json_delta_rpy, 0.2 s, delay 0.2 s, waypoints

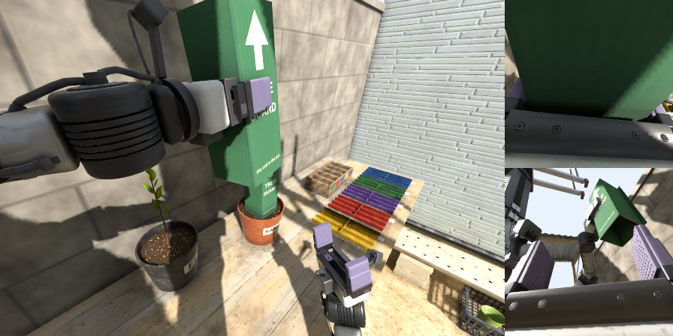R 537 -142 312, 7 25 96, 95 29 -15, 94. L 574 46 581, 84 -55 7, -55 -83 10, 88. Base. Head 3 27. Camera 251 5 621, 89 5 -45, 5 -100 0

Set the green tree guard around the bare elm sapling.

{"right": {"position": {"x": 0.2, "y": 0.6, "z": 1.0}, "rotation": {"roll": 0.0, "pitch": -0.1, "yaw": -0.2}}, "left": {"position": {"x": 35.7, "y": 82.0, "z": 10.0}, "rotation": {"roll": 2.9, "pitch": 0.7, "yaw": 12.9}, "grip": 0.89}, "base": {"forward": 0.1, "left": 0.1, "turn_left": 0.0}, "head": {"pan": 0.0, "tilt": 0.2}}
